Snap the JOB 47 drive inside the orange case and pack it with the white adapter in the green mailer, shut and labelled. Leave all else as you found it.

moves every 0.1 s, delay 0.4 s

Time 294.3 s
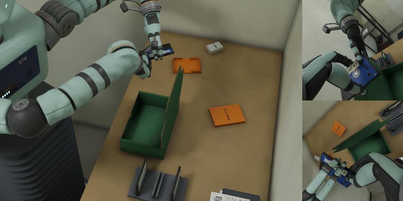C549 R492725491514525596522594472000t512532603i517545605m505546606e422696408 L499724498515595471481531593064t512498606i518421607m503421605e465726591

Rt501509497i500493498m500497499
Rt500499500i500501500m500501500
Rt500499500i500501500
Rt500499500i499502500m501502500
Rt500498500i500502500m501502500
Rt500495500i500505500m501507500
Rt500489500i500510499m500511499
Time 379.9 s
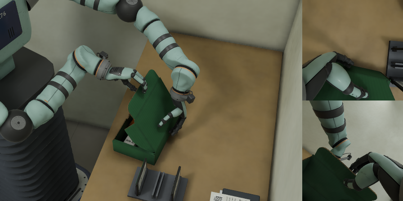C549 R487749480559579482573439469017t513524604i518554605m503554605e401736434 L509783468437555444450417475070t512502604i518420606m503419605e477714539

Rt500503501i500495500m500495500
Rt500503501i500495500m500495500
Rt500504500i500495500m500500499
Rt500506500i500495500
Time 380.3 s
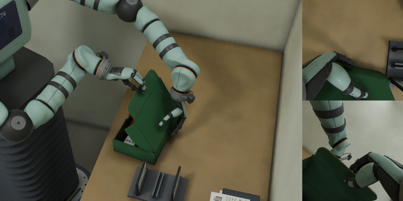C549 R487749480559579482573439469008t513528604i518549605m503548605e401736434 L509783468437555444450417475070t512502604i518420606m503419605e477714539

Rt500506500i500499500
Rt500501499i500497499m500499500
Rt501509496i499491497m500496499 L498498500
Rt502517491i499485493m500493497
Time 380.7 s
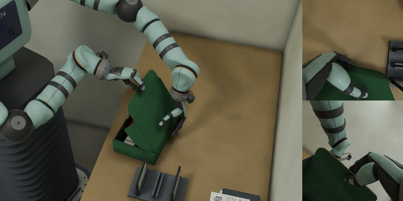C549 R487748480559579482572438469002t513531605i518545606m503545605e401736434 L509783468437555444450417475070t512502604i518420606m503419605e477714539

R498499500500500499500t502523489i498482491m501492496
R495502501499500496500
R492505502497500493500m501494497
R490507503496500492500e497504499
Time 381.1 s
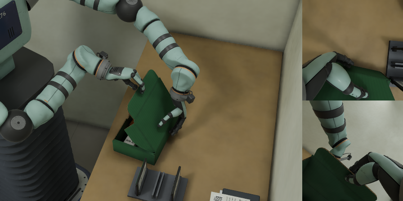C549 R487749480559579482572439469000t513533604i518544606m503545605e401736434 L509783468437555444450417475070t512502604i518420606m503419605e477714539

R491508504497500492500
R493509503497500492500
R493511503496500491500
R493512503496500491500
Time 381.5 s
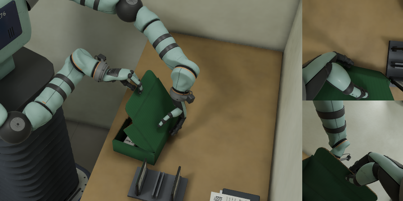C549 R485750481565574480568433471000t513533604i518543605m504544604e400738434 L509783467437555444450417475070t512502604i518420606m503419605e477714539

R495511502496500490500
R497511501496500490500
R499510500496500491500 L499499500
R501507499497500494500
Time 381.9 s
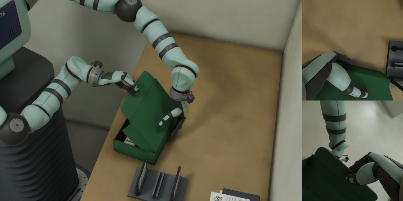C549 R482753482574563476558422475000t513534604i518544606m504544604e398740434 L509783468438555444450417475071t512502604i518420606m504419605e477714539

Lm498502501
Lm498503501
L498500500500500501500m497503501
Lm497504500
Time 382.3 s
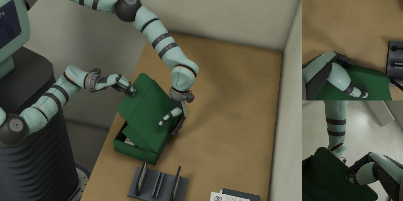C549 R480756483582550473546414480000t513535604i518544606m504545604e396743436 L509783468438555444449417475071t512502604i518420606m505418605e477714539

R503503498500500500500t503524488i497479489m500491496
R503503497498500494500t505531482i497475485m500489494
R504503497495500489500t505532481i497474485m500488494e502499505 L498499500m497504500
R504503497494500486500i497474484e503499508 Lm496504500
R504502497494500485500i497473484 Lm496505500
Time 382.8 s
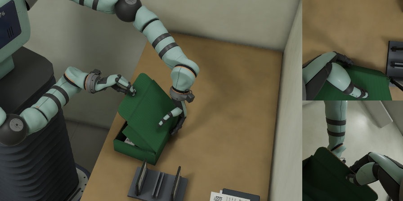C549 R480756483583549472545413480000t513535604i518544606m504545604e396744436 L509783468438555444449417476071t512502604i518420606m505418605e477714539

R504502497493500486500m498487493
R503503498493501486500 Lm496506501
R502503498494501485500
R502502498494500486500 Lm496506501
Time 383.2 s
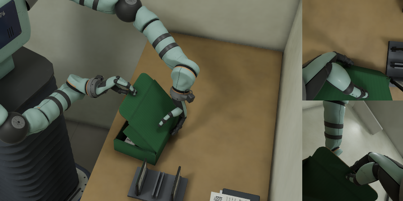C549 R481756483591529469527404488000t514536603i518544606m507545605e396744439 L509783468438555444449417476071t512502604i518420606m505418605e477714539

R502502498496499492500 Lm496506500
R502501498499500497500 Lm496506500
R501500498500500499500
Rt504530482m498486492 Lm497506500
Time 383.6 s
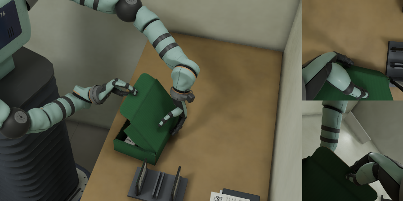C549 R482756482594506467506400497000t514536603i518544606m507545605e395746446 L509783468438555444449417476071t512502604i518420606m504418606e477714539

R501501498t504528483i497475485
R499504499499500499500t503525486i497476487m498488493
R497508500499500498500t503523488i497478488m501489494e494507510 Lm497507500
R497510499499500498500t503521489i498478489e493508512
